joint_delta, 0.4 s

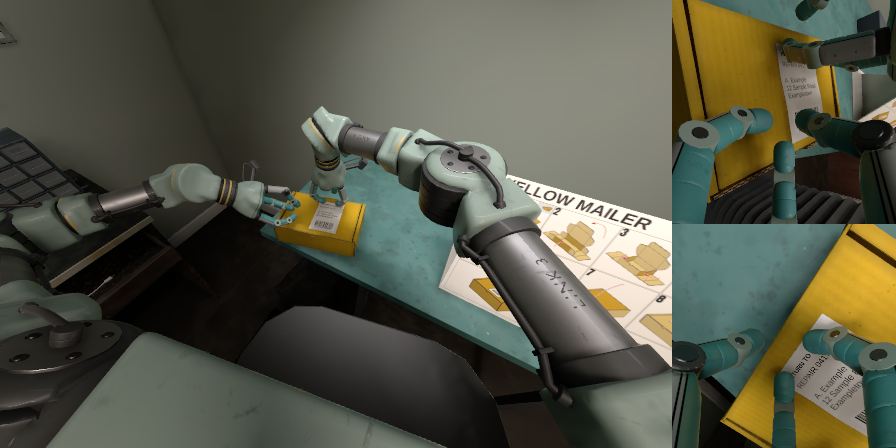R joints 93 -20 -102 47 -118 91 39, 573 185 90, 24 2 -97, -97 -3 -24, 35, tips 0 -26 147, 22 13 146, -23 13 146. L joints 43 77 -53 117 -83 41 -46, 474 266 110, 45 -69 -56, 33 -45 83, 22, tips 0 19 147, 16 -9 146, -16 -9 146. Torso joints 351. Base. Head 17 49. Camera 99 26 542, 63 19 -75, 30 -96 0

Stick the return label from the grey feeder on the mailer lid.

R499501498514506513504509t500500500i508506503m497501502 L501473487463478533452500t500499500i500500500m500500500 B500500500
